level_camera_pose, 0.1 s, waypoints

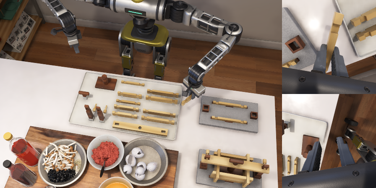R -396 1209 1010, 0 100 0, -26 0 96, 32. L 210 1334 773, 0 100 0, -63 0 78, 11. Base. Camera 1432, -4 86 51, 100 4 0
R401802502500600500474500596032 L552833443500600500437500578011 B500500500

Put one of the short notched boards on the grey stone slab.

L571833437500600500423500564000
